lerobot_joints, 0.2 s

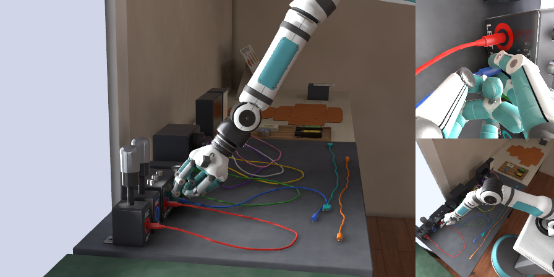R joints -21 69 80 9 -7 69, 750 262 38, 57 20 -79, 49 -86 14, 21, tips 0 16 122, 20 -6 150, 9 17 148, 17 -12 101, 23 8 78. Torso joints 813. Base. Camera 406 1730 519, 18 -96 -21, -98 -19 0
{"j1.pos": -21.2, "j2.pos": 69.4, "j3.pos": 80.0, "j4.pos": 9.4, "j5.pos": -7.0, "j6.pos": 68.9, "grip.pos": 13, "thumb_x.pos": 0.0, "thumb_y.pos": 15.5, "thumb_z.pos": 121.7, "index_x.pos": 19.6, "index_y.pos": -5.7, "index_z.pos": 149.8, "middle_x.pos": 9.4, "middle_y.pos": 16.9, "middle_z.pos": 148.4, "ring_x.pos": 16.8, "ring_y.pos": -11.7, "ring_z.pos": 101.1, "little_x.pos": 22.5, "little_y.pos": 7.8, "little_z.pos": 78.4, "t1.pos": 812.6, "forward.pos": 0.0, "left.pos": 0.0, "turn_left.pos": 0.0}

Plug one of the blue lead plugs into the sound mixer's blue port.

{"j1.pos": -21.2, "j2.pos": 69.6, "j3.pos": 79.7, "j4.pos": 9.8, "j5.pos": -6.8, "j6.pos": 68.6, "grip.pos": 20, "thumb_x.pos": 0.0, "thumb_y.pos": 27.7, "thumb_z.pos": 100.5, "index_x.pos": 19.6, "index_y.pos": -2.6, "index_z.pos": 149.5, "middle_x.pos": 12.5, "middle_y.pos": 18.0, "middle_z.pos": 146.4, "ring_x.pos": 12.5, "ring_y.pos": -17.1, "ring_z.pos": 93.5, "little_x.pos": 20.3, "little_y.pos": 6.7, "little_z.pos": 93.5, "t1.pos": 812.5, "forward.pos": -0.1, "left.pos": 0.0, "turn_left.pos": 0.0}
